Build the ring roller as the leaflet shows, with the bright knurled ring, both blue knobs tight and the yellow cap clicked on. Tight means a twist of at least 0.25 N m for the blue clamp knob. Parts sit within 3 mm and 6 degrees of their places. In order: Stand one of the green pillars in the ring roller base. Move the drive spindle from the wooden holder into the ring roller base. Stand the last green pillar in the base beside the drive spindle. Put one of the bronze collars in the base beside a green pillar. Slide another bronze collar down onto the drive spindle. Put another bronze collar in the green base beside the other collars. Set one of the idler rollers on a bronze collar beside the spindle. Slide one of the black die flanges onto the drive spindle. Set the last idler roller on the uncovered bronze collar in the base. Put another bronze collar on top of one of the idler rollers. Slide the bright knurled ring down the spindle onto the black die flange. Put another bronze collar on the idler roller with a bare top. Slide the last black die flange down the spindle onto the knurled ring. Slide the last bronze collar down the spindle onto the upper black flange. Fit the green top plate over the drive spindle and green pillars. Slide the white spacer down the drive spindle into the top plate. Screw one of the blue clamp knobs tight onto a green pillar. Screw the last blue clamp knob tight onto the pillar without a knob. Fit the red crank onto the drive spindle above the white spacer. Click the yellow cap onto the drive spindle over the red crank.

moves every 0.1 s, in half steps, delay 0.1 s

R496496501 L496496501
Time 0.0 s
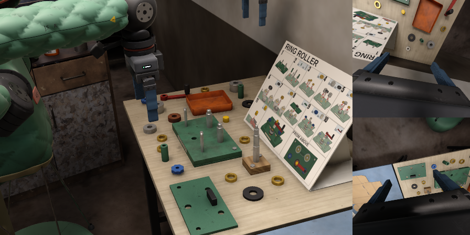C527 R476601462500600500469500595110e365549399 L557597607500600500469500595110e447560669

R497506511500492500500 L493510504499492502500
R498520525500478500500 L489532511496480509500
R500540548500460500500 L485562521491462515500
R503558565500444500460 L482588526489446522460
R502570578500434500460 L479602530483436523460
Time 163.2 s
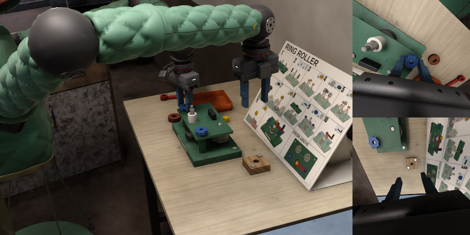C527 R543625507499600501591501541050e445549428 L495652563499600500447500585036e454593682

L496498499498546501500e505514495
L496498499498532501500
hold
hold
hold
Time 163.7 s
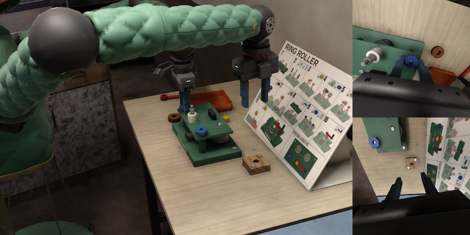C527 R543625507499600501591501541050e445549428 L495652563499600500474500597036e454595682

L496498499499524498500
L496498499499546498500
L496498499498538501500
L498498499498516501500
hold
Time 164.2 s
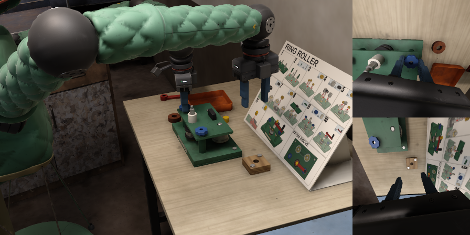C527 R542625507499600501591501541050e445549428 L495652563499600500495500600035e455596682

hold
L498498499499514498500
L498498499499528498500
L498498499498534501500
L498498499498534501500
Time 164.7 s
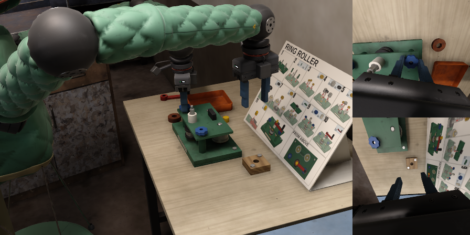C527 R543625507499600501591501541050e445549428 L495652563499600500504500600035e455596682

L498498499498524501500
hold
hold
L498498501500500500500
hold
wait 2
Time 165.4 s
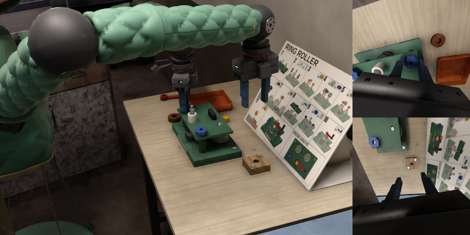C527 R543625507499600501591501541050e445549428 L495652563498600500519500598035e455598682

L498498501500500500516
hold
hold
hold
L497494503
L497478503499500498500
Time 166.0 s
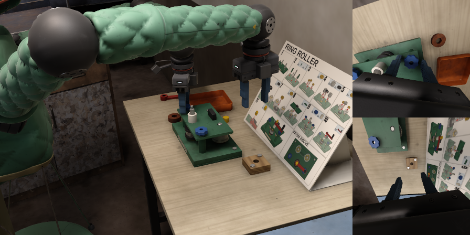C527 R543625507499600501591501541050e445549428 L495653563498600500519500598051e455598682

L496458507499496498500
L488456532499474498500
L478468566500448500500
L471492593500430500500
L469510599500426500493
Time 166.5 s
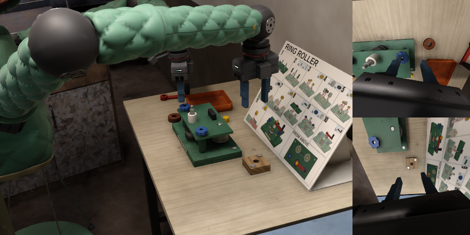C527 R542625507499600501591500542050e445549428 L492645571499600500496500600051e451593689

L467520600500422500500e452504583
L466520598501422502500e447500582
L466520598501422502500
L468522596501424502500
L468522598500422500500
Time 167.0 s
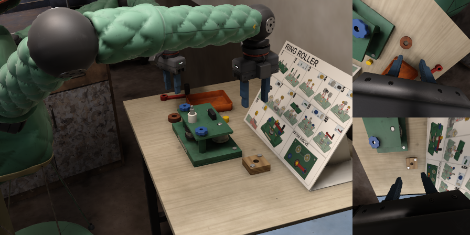C527 R542625507499600501591500541050e445549428 L484651596499600499433500575044e438592711

L467522602500420500500
L467522600501422502500e432508572
L468522598501424502500e431504566
L471518586502434501500
L477514568502446499500
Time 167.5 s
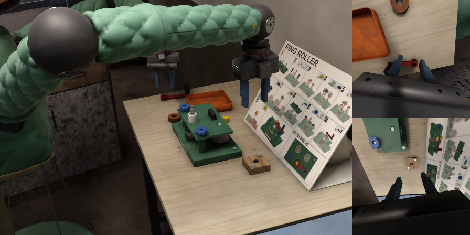C527 R542625507499600501591500541050e445549428 L476657622499600499401500515044e419594731

L485508545500464500500
L491504529500478500500
L493500514500488500500
L496500507
L497498503500498500500
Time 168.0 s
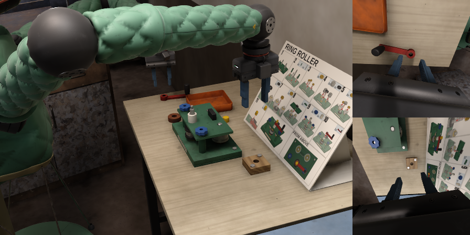C527 R543625507499600501591501541050e445550428 L474659630500600499400499490044e410595739

L497498503
hold
hold
hold
L499514502
L499534504502502499500
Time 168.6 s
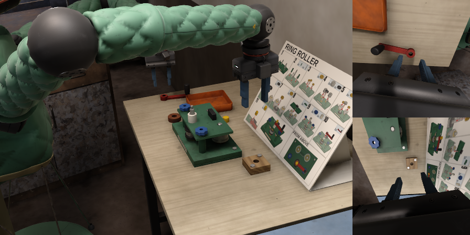C527 R543625507499600501591501542050e445550428 L474659631499600499401499490044e410595740

L499550504
L499550502
L498540501e510522497
L498526501
L498510501
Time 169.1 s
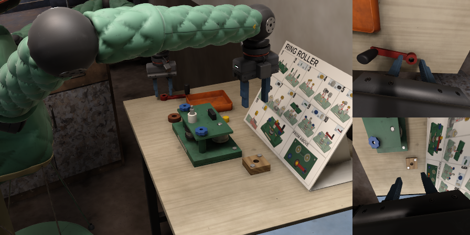C527 R543625508499600501591501541050e445549428 L474671631499600500400499491044e411601740

hold
hold
L496498501500500500460
L498498501500500500460
L498498501500500500460
L498498501499500498473
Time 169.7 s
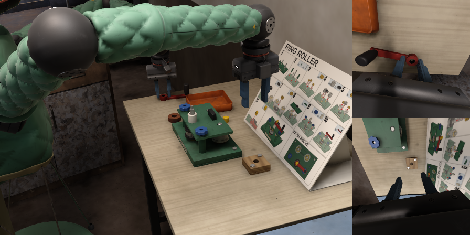C527 R543625507499600501591501541050e445549428 L474672631499600500400500491026e411601739

L498494501
L498476499
L500454494500504500500
L507434471500514500500
L516426444500524500500e546462457
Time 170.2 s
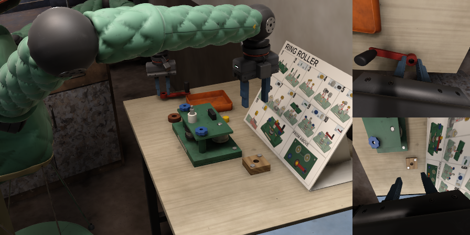C527 R543625507499600501591501541050e445549428 L474668631500600500400500492027e411599739

L523434417500536500500
L526448404500542500500
L527458400500546500500
L529456399499548498500
L529456399499546498500e572484413
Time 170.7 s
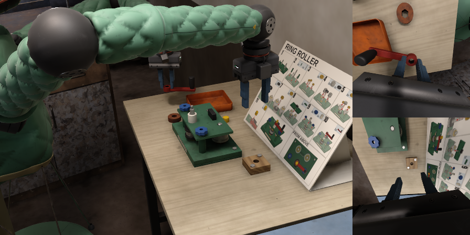C527 R543625507499600501591501541050e445549428 L480654610499600501403499523027e427592724

L527456398499546498500e569484409
L527458400499546498500e563490411
L527458400498546499500e560494407
L529456397498546501500e557494404
L527456400499546498500e553496403
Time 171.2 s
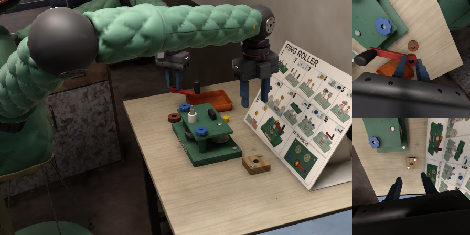C527 R542625507499600501591501542050e445549428 L488643584499600501420499561027e443587701

L529456397499546498500e551498397
L529456399499546498500e545496397
L529456399500546500500e542496394
L526460404499544498500e535498400
L522466418498536499500e528500412
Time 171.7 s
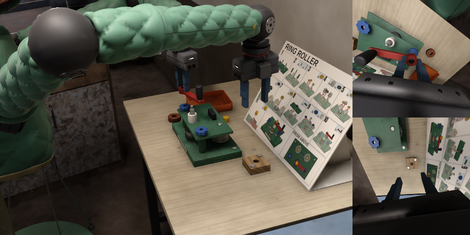C527 R543625507499600501591501541050e445549428 L496633558499600501451499587027e454584676

L515474440498528499500
L508480461498520499500
L505486478499512498500
L501490489
L498494494500502500500
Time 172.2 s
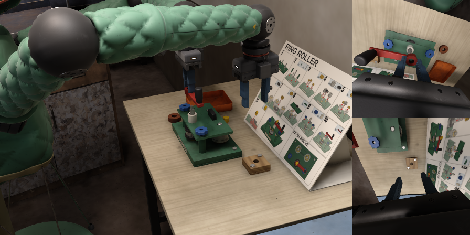C527 R543625507499600501591501542050e445549428 L500627543500600501473499596027e458582662

hold
L498496501
hold
hold
hold
L499518502
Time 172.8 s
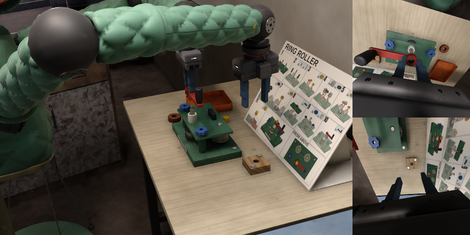C527 R543625507499600501591501541050e445549428 L500627542500600501474499596027e458582661

L501540502498500501500
L501552502
L499544502
L497532503
L496520501
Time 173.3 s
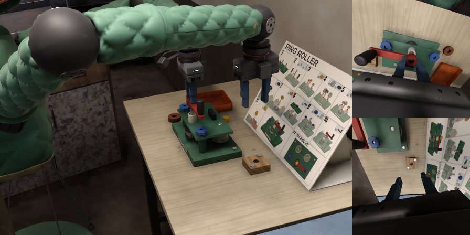C527 R543625507499600501591501541050e445549428 L501637542499600500474500596027e460587662

L498512501500500500500
L496512501
L496516501
L496520501
L496514501
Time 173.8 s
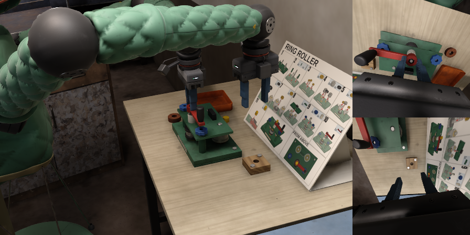C527 R543625507499600501591501541050e445549428 L501643542499600501474499596027e460590662

hold
hold
L496496501500498500514
hold
hold
hold
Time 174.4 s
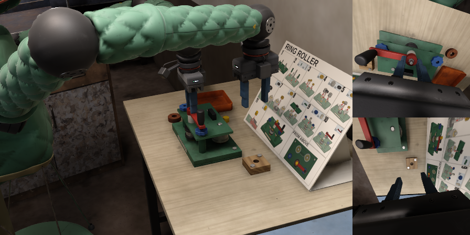C527 R543625507499600501591501541050e445549428 L501644542499600501473499596038e460591662

L499496504
L505486511500496500500
L514476523500492500495
L535484547498480501500
L553500569498470499500
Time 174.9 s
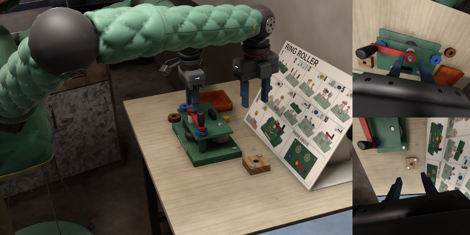C527 R543625507499600501591501541050e445549428 L502642544499600501470499596041e460590663

L568512583499464498500
L568514585499464498500
L568518583499464498500e492516533
L563526581499464498500e494522531
L556546570499468498500e498534523
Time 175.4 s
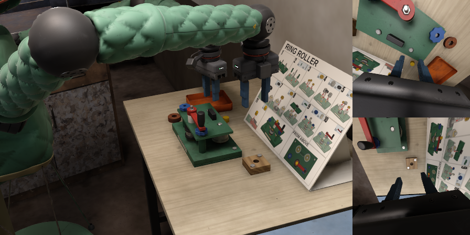C527 R543625507499600501591501541050e445549428 L519645564500600499444500583036e457592675

L547568560500474500500e502546516
L529570538500486500500
L513562519499492498500
L502538506
L499524502
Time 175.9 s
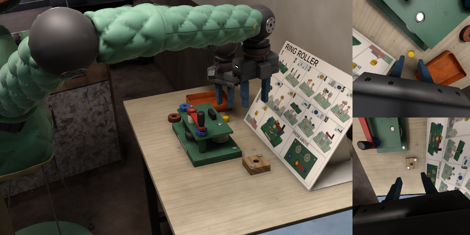C527 R543625507499600501591501541050e445549428 L529660576500600499429501570036e456600681

L498510501
L498504501
hold
hold
hold
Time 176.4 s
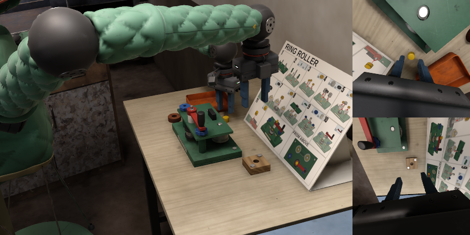C527 R543625507499600501591501541050e445549428 L529664577501600499429501570036e456602681

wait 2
L499510502501500502500
L499524504
L499536504502500501500
L499536504
L498528501
L498518501
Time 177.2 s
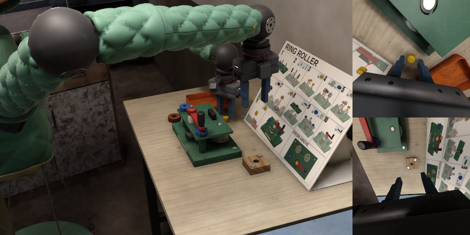C527 R543625507499600501591501541050e445549428 L530671577500600500429500570036e457606681

L498506501
hold
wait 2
L498496501500500500464
hold
hold
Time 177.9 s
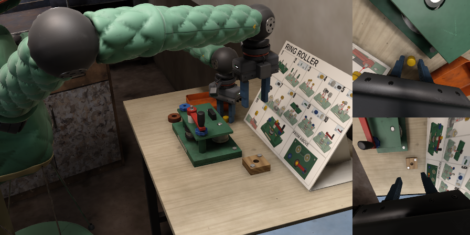C527 R543625507499600501591501541050e445549428 L530674577500600500429499570036e457607680

hold
hold
hold
L496486501
L496466501
L492438494500494500500
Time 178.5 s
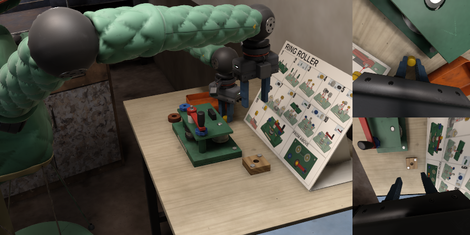C527 R543625507499600501591501541050e445549428 L530673577499600500429499570021e457607680

L486416485500486500500
L471404470500474500500
L461406456500462500500e502450470
L450418443500450500500e504448462
L443426434500442500500
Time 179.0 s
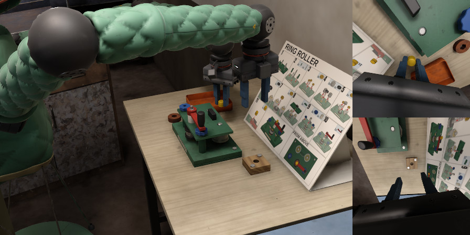C527 R542625507499600501591501541050e445549428 L525654572500600500418500557021e456596678

L438434432500440500500
L438438430500440500500
L438438432498438501500
L438436430498438501500
L444446438501446502500
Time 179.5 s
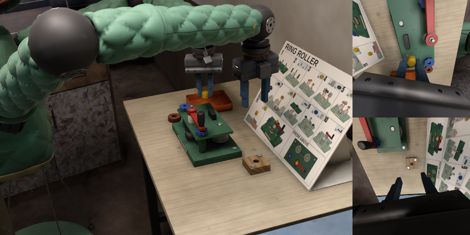C527 R543625507499600501591501542050e445549428 L510637554500600500400500507021e456582668

L456462450501456502500
L471482468500470500500
L484500486498484501500
L493508496
L496506501
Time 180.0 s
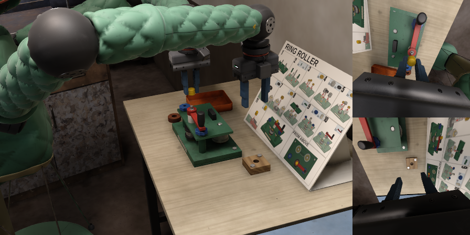C527 R543625507499600501591501542050e445549428 L501630543499600500404499474021e456574661

L496502501
hold
hold
hold
hold
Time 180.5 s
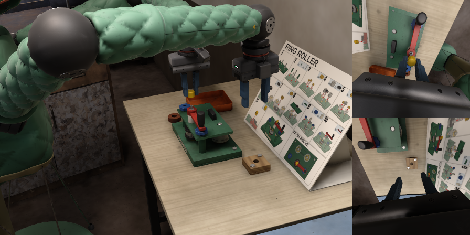C527 R543625507499600501591501541050e445549428 L501631542499600500404499473021e456575661

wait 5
L498510501501500498500
L496524501
L496530501
L497524503
L499516502
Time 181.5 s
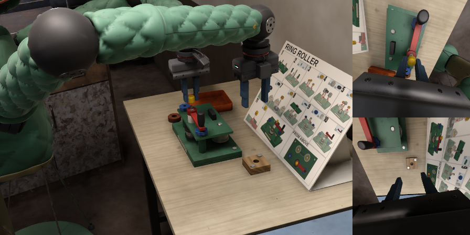C527 R543625507499600501591501541050e445549428 L500636542500600500404500473021e457577661

L499508502
L498506501
L496506501
L496506501
L499504502
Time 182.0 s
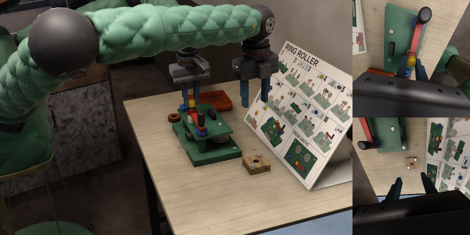C527 R542625507499600501591501541050e445549428 L500639543500600500404500473021e457579661

hold
L498502501
hold
hold
L498502501
L498508501
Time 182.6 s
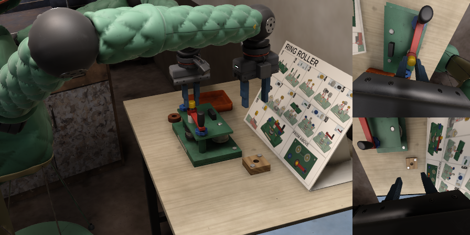C527 R543625507499600501591501541050e445549428 L501640543500600501404500473021e457579661

L498512501
L498512501
L498510501
L498512501
L498514501
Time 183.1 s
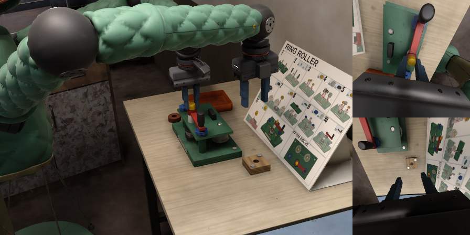C527 R542625508499600501591500541050e445549428 L500642543500600500404500473021e458580661

L498512501
L498504501
L498494501
L498492499
hold
hold
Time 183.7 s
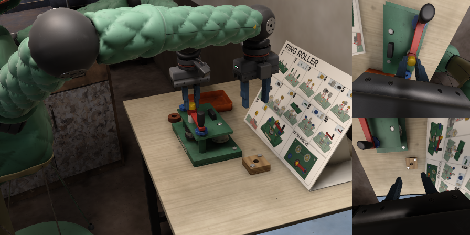C527 R543625507499600501591501541050e445549428 L501642543499600500404499473021e458580661

L496490499
L498488499
L498486501
hold
hold
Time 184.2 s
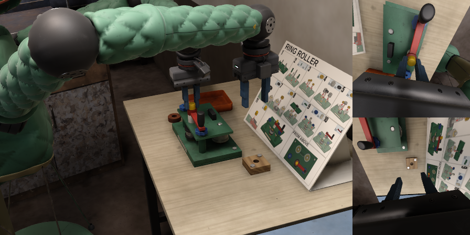C527 R543625507499600501591501541050e445549428 L501642543499600501404500473021e458580661

hold
L496496501
hold
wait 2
L498496501
hold
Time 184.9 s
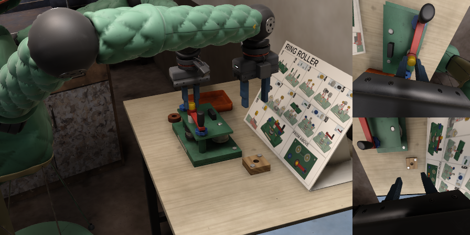C527 R543625507499600501591501541050e445549428 L500642543500600500404500473021e458580662

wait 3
L496496501500500500518
hold
hold
L499498502
L499486502
